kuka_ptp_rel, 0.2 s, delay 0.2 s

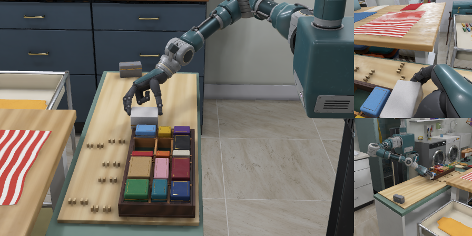R joints 92 69 -113 114 72 -18 68, 529 -138 884, 0 66 -75, 100 1 0, 76, tips 15 0 126, 23 91 126, 6 91 125, -10 42 56, -22 41 52. Torso joints 632. Base. Camera 411 1326 1647, 1 -88 -47, -100 -2 1

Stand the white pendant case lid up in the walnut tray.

PTP_REL {A1 5.50, A2 -5.07, A3 -1.64, A4 1.68, A5 -4.01, A6 -12.74, A7 2.48}
GRIP(61.6)
SET_torso({t1 -1.9})
